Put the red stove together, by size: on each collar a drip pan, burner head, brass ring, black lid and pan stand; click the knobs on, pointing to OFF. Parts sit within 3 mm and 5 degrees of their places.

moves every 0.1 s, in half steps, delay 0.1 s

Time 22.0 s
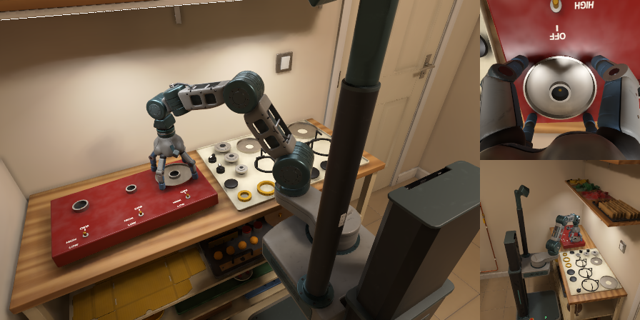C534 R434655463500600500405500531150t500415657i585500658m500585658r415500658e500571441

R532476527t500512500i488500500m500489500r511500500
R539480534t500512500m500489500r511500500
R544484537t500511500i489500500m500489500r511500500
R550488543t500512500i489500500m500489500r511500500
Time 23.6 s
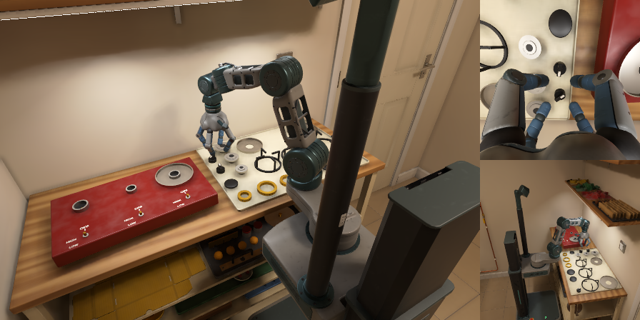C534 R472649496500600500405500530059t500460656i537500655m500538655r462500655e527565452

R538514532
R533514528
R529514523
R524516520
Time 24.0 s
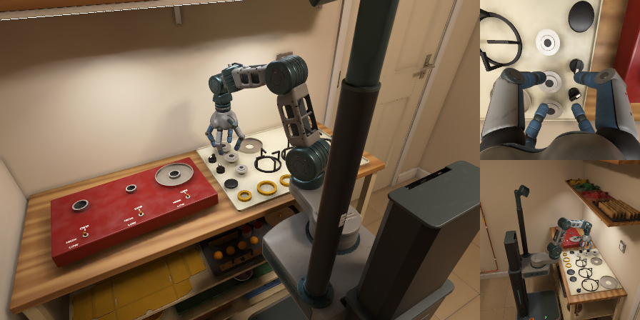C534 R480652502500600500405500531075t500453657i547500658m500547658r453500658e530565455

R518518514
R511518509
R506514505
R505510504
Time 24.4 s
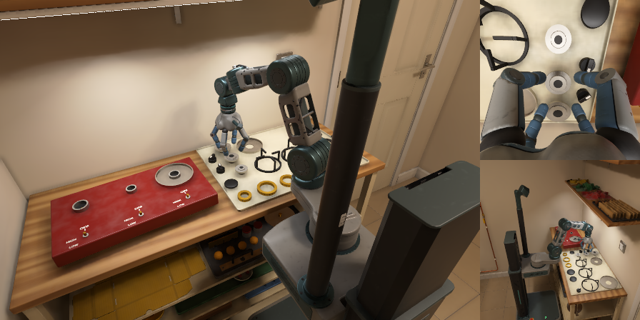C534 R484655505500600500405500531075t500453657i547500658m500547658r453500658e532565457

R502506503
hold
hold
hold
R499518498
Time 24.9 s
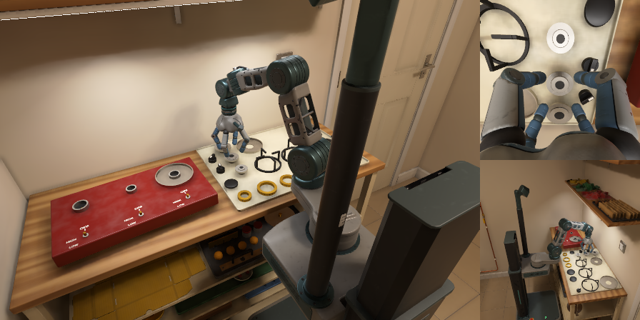C534 R485657506500600500405500531075t500453657i547500658m500547658r453500658e532566457

R500536497
R502544499
R501540502i499500500m500499500r501500500
R500532500t500508498i487500497m500487497r513500497
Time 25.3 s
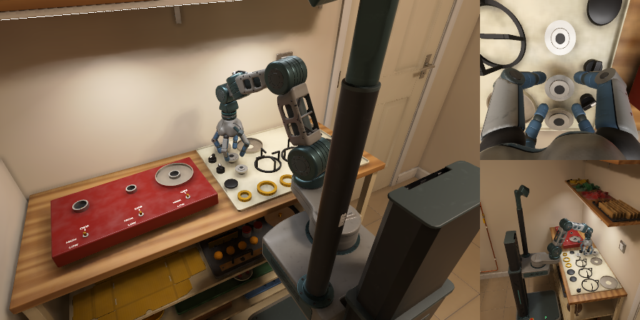C534 R485663506500600500405500531075t500453657i547500658m500547658r453500658e530567459

R500524500t500502500i497500500m500497500r503500500
R500512500t500511497i483500495m500482495r518500495
Rt500498501i504500501m500504501r496500501
hold
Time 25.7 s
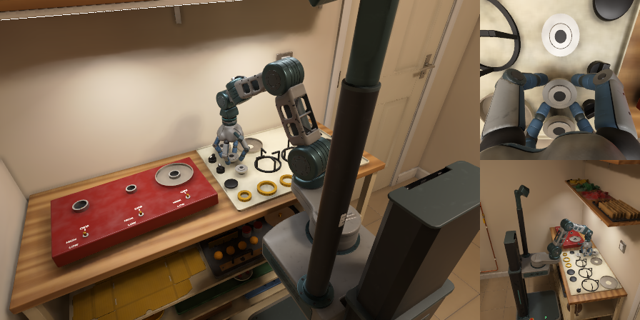C534 R485668506500600500405500531062t500458656i540500656m500539656r460500657e529568460

Rt500504500i492500499m500492499r508500499
Rt500524492i464500486m500464485r536500485
Rt500538482i446500467m500446467r554500467
Rt500540478i444500459m500444459r557500459
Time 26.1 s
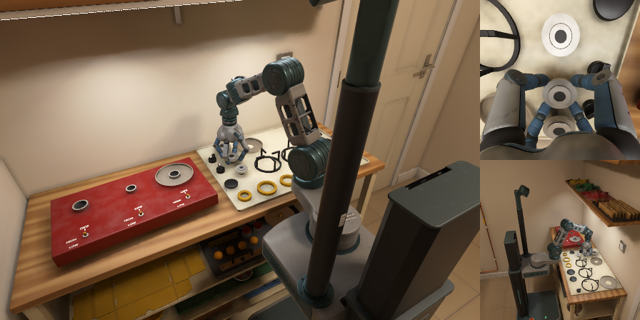C534 R485669506500600500405500531058t500460656i538500657m500537657r462500657e529568460

Rt500538479r556500459
hold
hold
R499474498
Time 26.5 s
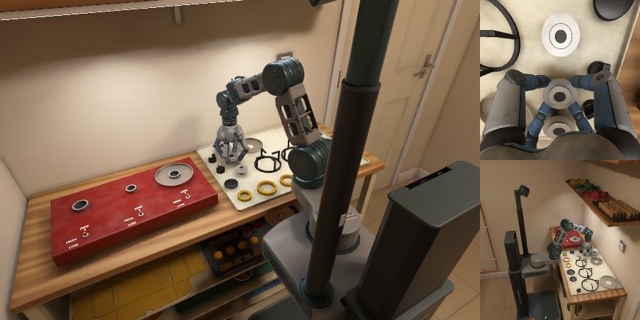C534 R485669506500600500405500531055t500462656i537500656m500536657r463500656e529568460

R493450493
R470436475
R444438454
R422446436
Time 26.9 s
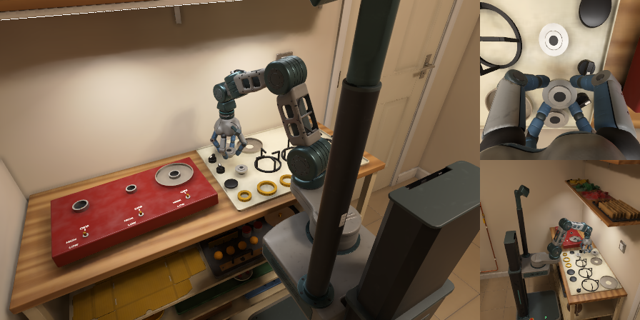C534 R483660504500600500405500531055t500462656i537500656m500536657r463500656e530566457

R413454427
R408462423
R405466423
R404472421
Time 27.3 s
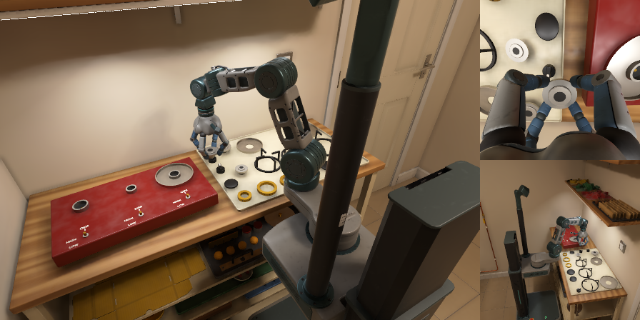C534 R463649487500600500405500531055t500462656i537500656m500536657r463500656e522565450

R407478422
R412486426
R420494434
R433504445
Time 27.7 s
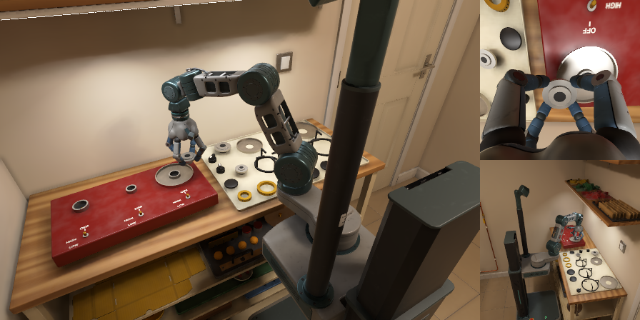C534 R443645471500600500405500531055t500462656i537500656m500536657r463500656e510567443

R447510457
R467516472
R482520486
R494514495
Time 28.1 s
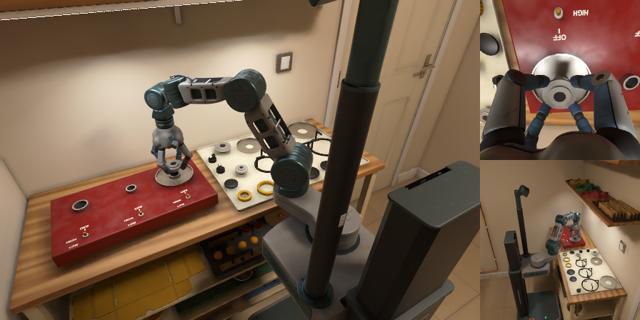C534 R434648463500600500405500531055t500462656i537500656m500536657r463500656e501570440

hold
hold
hold
hold
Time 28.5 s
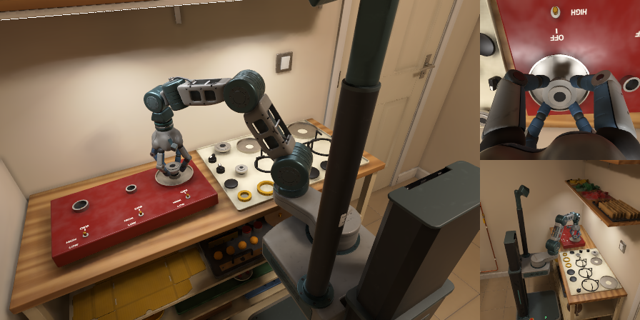C534 R433649463500600500405500531055t500462656i537500656m500536657r463500656e500570439

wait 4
R501502502
R501506502
R500510500
R502510499
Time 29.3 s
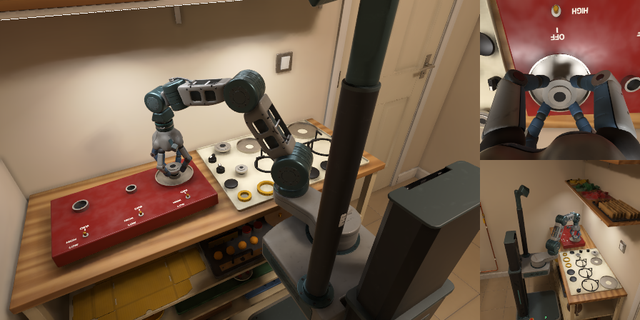C534 R433650463500600500405500531055t500462656i537500656m500536657r463500656e500570440

R502510499t500537481m500445458
R500510500
R500514500
R500512500
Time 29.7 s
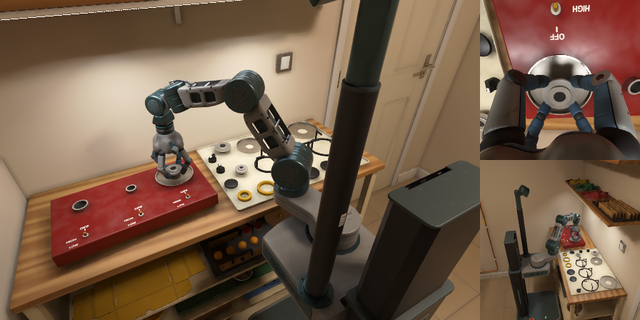C534 R433652463500600500405500531055t500462656i537500656m500536656r463500656e500571440

R501510502
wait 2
R500500500t500534483i448501465m500448464r552501464
Rt500516495i473500489m500473489r527500489
Rt500499500i501500500m500501500r499500500
Rt500498500i503500500m500503500r497500500
Rt500496500i504500500m500504500r496500500
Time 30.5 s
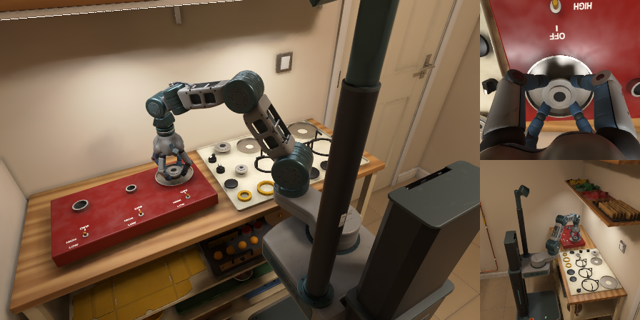C534 R433654463500600500405500531059t500460656i539500657m500538657r461500657e500571440

R500500500t500495500i506500500m500507500r494500500
Rt500494501i506500500m500507500r494500500
Rt500497501
Ri502500501m500502501r498500501
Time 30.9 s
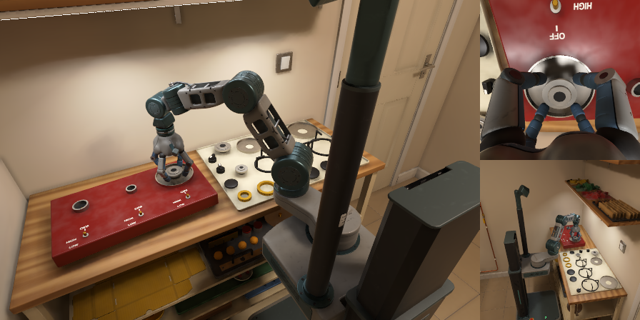C534 R433654463500600500405500531072t500454657i545500657m500545657r455500657e500571440

hold
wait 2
R504476499
R513454501t500497501i503500500m500503500r497500500
R541454502
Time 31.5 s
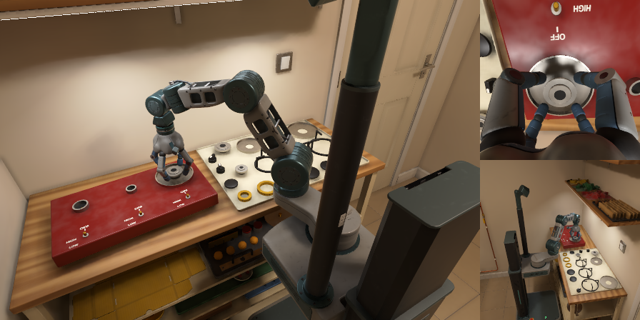C534 R434651463500600500405500531074t500454657i547500658m500546658r453500658e500571440

R575470505
R603482507t500499500
R621490507e609468500
R628496506
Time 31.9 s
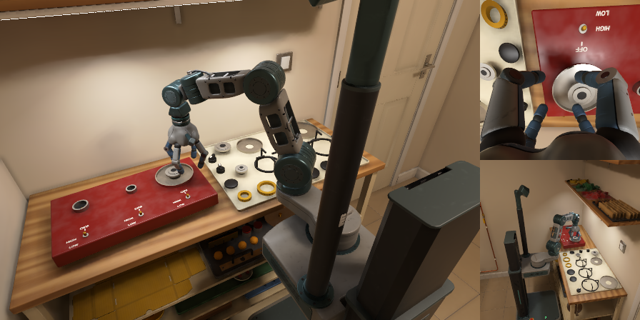C534 R450645464499600500405499531079t500451658i549500658m500549658r451500658e514564439

R629502508
R628506506
R625508506
R626510508
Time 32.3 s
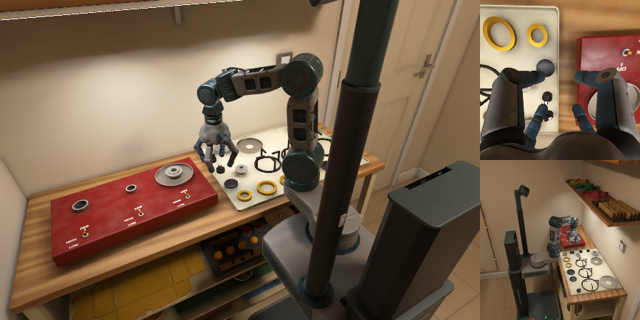C534 R477646466499600501405499531079t500451658i549500658m500549658r451500658e538560437

R626514508
R628516506
R626518508
R623520507
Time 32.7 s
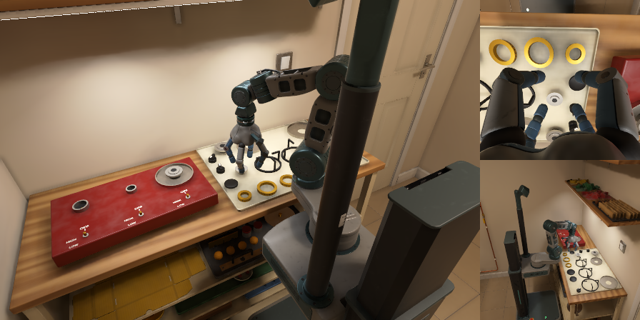C534 R504649467499600500405499531079t500451658i549500658m500549658r451500658e560560432

R621522507e585512471
R613524507e582506483
R602526505e571500493
R582528505e554496496
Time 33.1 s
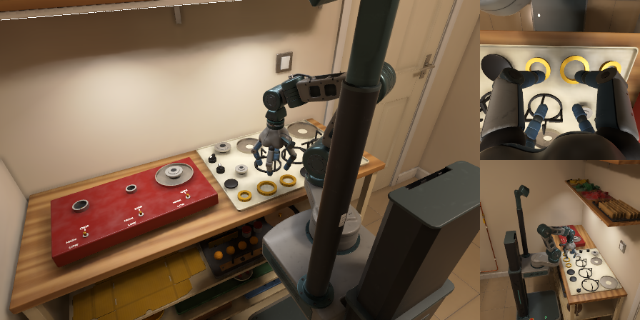C534 R528654469499600500405499531079t500451658i549500658m500549658r451500658e578562426

R564528503e537494500
R541526502e521494505
R524522502e507496507
R510514500
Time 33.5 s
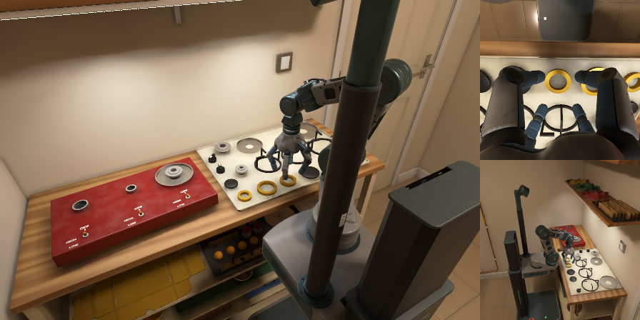C534 R540659469500600500405500531079t500451658i549500658m500549658r451500658e587561425

hold
hold
hold
hold
R498518501
